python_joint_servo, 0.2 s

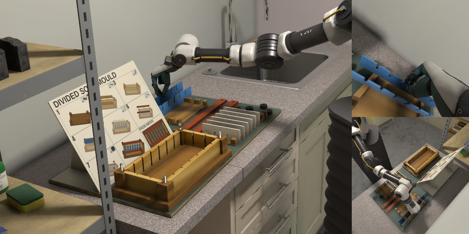R joints 31 55 43 32 -52 19, 411 -781 78, 2 -3 -100, 62 -78 4, 0, tips 15 40 124, 25 53 126, 6 54 125, -10 40 63, -21 39 57. Torso joints 451. Base. Camera 1006 1095 815, -30 -87 -39, -94 35 -6
arm.servo_j([0.539, 0.955, 0.754, 0.561, -0.901, 0.335])
arm.gripper.move(0.000)
arm.move_thumb(0.015, 0.040, 0.124)
arm.move_index(0.025, 0.053, 0.126)
arm.move_middle(0.006, 0.054, 0.125)
arm.move_ring(-0.010, 0.040, 0.063)
arm.move_little(-0.021, 0.039, 0.057)
torso.move(0.451)
base.move(0.000, 0.000, 0.000)

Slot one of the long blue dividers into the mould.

arm.servo_j([0.572, 1.005, 0.812, 0.587, -0.987, 0.321])
arm.move_thumb(0.017, 0.058, 0.117)
arm.move_index(0.022, 0.043, 0.122)
arm.move_middle(0.005, 0.047, 0.121)
arm.move_ring(-0.010, 0.040, 0.061)
arm.move_little(-0.020, 0.039, 0.055)
